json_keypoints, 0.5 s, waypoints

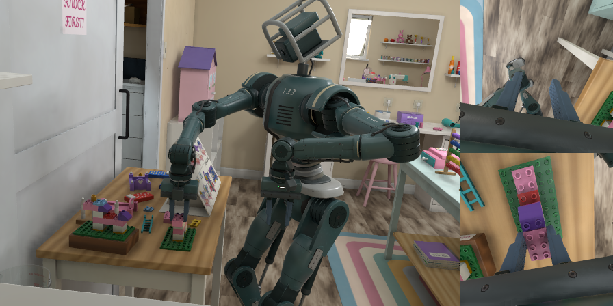R 505 79 91, -5 -8 -100, -86 51 0, 30. L 304 324 153, -1 1 -100, 85 -53 -1, 42. Base. Camera 1020 1299 638, -47 -85 -24, -88 47 8
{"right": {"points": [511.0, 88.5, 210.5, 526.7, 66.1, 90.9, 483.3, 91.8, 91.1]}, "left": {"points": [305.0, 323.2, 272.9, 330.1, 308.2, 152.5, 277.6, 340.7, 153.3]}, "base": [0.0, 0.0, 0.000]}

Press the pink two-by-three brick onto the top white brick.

{"right": {"points": [510.7, 88.4, 208.5, 513.2, 73.7, 89.0, 495.6, 84.1, 89.1]}, "left": {"points": [305.3, 323.2, 272.6, 330.4, 308.2, 152.2, 277.9, 340.7, 153.0]}, "base": [0.0, -0.1, 0.000]}
